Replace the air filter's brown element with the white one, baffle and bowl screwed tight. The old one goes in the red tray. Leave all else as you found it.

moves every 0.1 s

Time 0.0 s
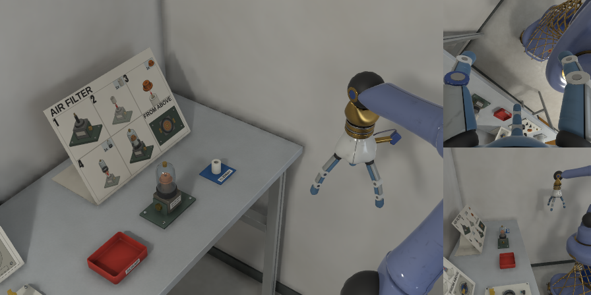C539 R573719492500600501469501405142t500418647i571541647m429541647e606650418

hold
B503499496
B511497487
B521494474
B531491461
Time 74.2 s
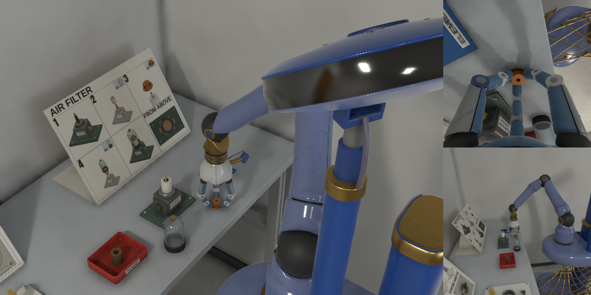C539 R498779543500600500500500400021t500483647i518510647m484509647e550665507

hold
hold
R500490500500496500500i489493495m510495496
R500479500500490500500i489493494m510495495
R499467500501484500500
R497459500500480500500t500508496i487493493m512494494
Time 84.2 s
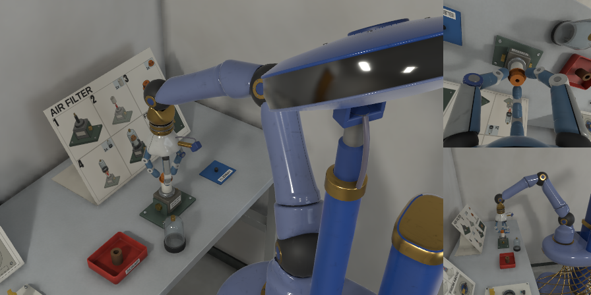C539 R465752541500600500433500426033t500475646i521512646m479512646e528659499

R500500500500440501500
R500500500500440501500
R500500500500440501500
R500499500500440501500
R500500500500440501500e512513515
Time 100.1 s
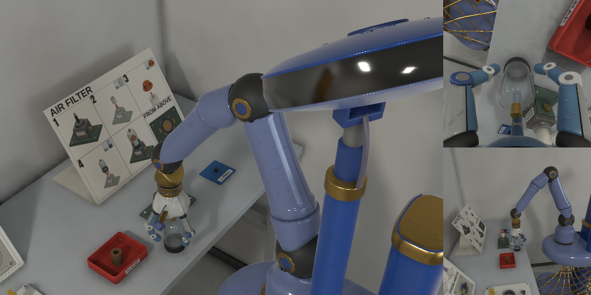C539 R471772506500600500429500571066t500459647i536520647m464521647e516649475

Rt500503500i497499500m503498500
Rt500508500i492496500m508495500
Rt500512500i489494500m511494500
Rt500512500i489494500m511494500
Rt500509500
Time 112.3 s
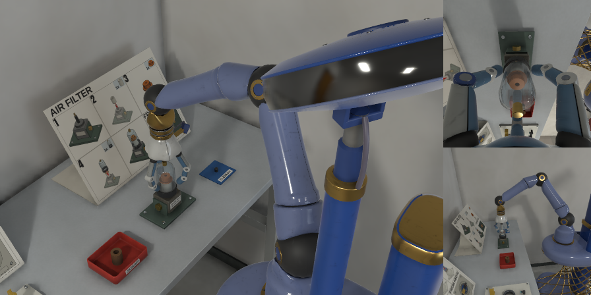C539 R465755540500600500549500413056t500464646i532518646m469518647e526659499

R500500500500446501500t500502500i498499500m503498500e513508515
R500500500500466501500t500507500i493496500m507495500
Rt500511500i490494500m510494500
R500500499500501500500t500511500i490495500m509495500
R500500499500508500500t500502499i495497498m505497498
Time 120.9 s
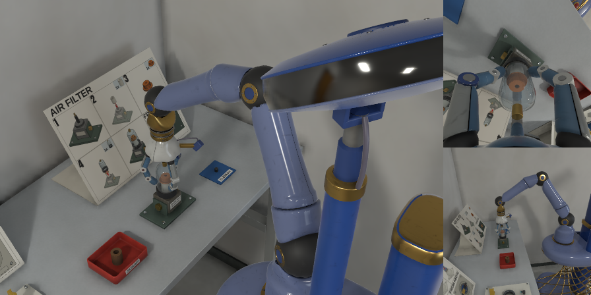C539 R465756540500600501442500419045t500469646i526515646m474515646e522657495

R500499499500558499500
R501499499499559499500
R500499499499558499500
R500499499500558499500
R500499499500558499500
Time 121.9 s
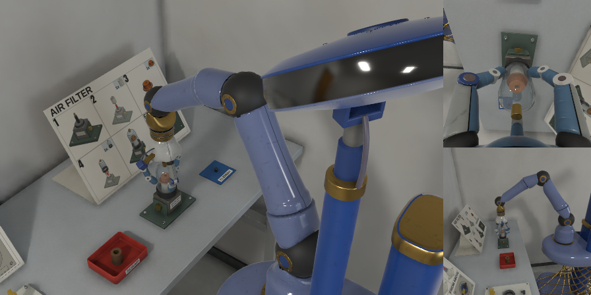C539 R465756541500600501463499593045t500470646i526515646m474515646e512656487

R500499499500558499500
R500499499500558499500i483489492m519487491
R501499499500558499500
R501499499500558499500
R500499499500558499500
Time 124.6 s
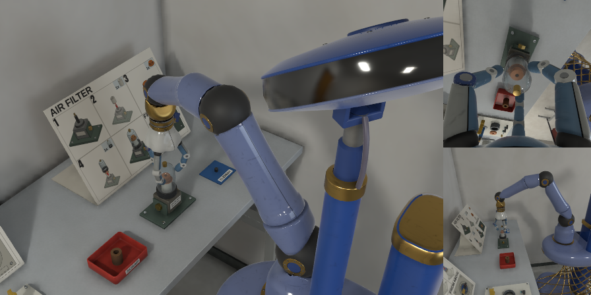C539 R465746540499600500567501426059t500462646i535511646m471523646e502655474

R500457500i512516501m484504500
R500458500t500491500i507511501
R500463501m493501500
R500470500m497500500
R500478500i500501500
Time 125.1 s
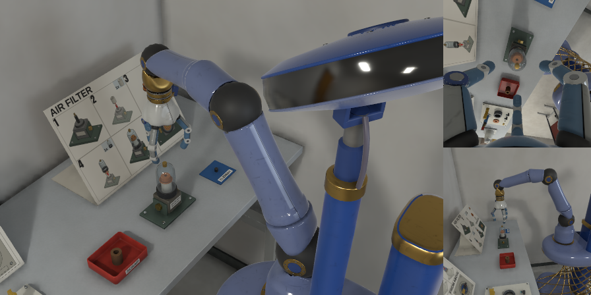C539 R465727540499600500567501426085t500450646i544525647m457525646e507652472

R500485500
R500492500
hold
hold
hold
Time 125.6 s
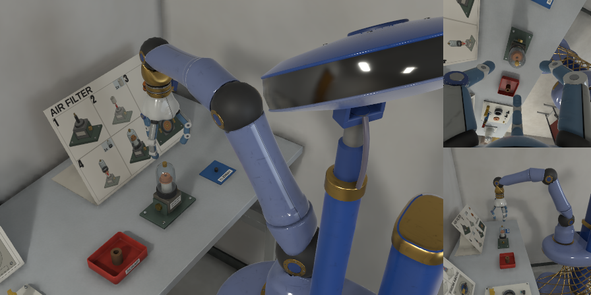C539 R465724540500600500567500426085t500449646i544525647m457525646e507652471

hold
hold
hold
hold
hold
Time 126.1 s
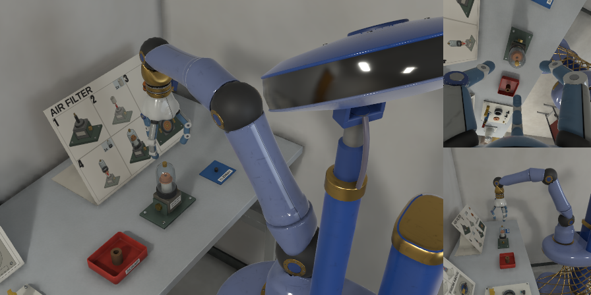C539 R465724540500600500567500426085t500449646i544525647m457525646e507652471

done
